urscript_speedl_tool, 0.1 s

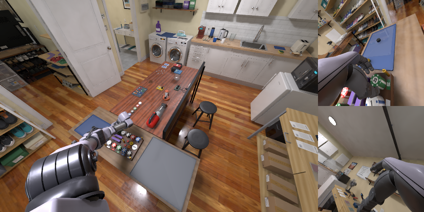R 263 570 -213, 76 47 45, 41 -88 24, 96, tips 15 -12 123, 26 105 124, 5 106 125, -16 106 122, -40 102 103. L -392 903 510, 0 100 0, 98 0 19, 47, tips 15 -16 124, 23 -78 125, 5 -78 126, -11 -40 66, -27 -38 59. Base. Head 59 48. Camera 998, 0 75 67, 100 0 0

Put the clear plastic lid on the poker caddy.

speedl(in_tool([0.000, 0.000, 0.000, 0.00, 0.00, 0.00]), a=5) # right
rq_move(0) # right
set_thumb([0.000, 0.000, 0.000]) # right
set_index([0.000, 0.000, 0.000]) # right
set_middle([0.000, 0.000, 0.000]) # right
set_ring([0.000, 0.000, 0.000]) # right
set_little([0.000, 0.000, 0.000]) # right
speedl(in_tool([0.008, -0.002, -0.083, 0.00, 0.00, 0.00]), a=5) # left
rq_move(130) # left
set_thumb([0.000, 0.000, 0.000]) # left
set_index([0.000, 0.000, 0.000]) # left
set_middle([0.000, 0.000, 0.000]) # left
set_ring([0.000, 0.000, 0.000]) # left
set_little([0.000, 0.000, 0.000]) # left
set_base([0.000, 0.000, 0.00])
set_head([0.00, 0.00])
